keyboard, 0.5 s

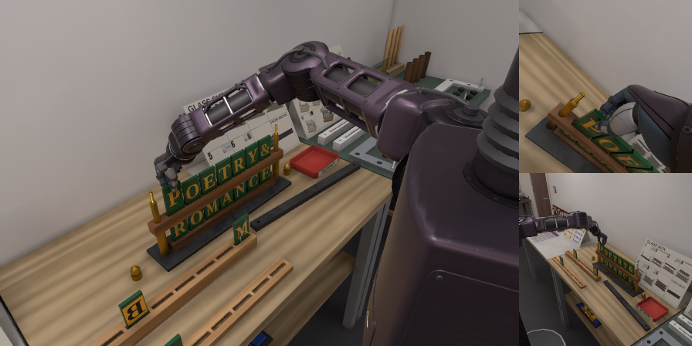R -222 525 688, 2 100 0, -75 1 66, 4, tips 13 31 105, 20 48 105, 6 47 105, -9 35 47, -18 35 42. Base. Camera 729, -1 58 82, 100 1 0

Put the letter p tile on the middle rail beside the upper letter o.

> a1 f14 x3 middle 0 -2 -2
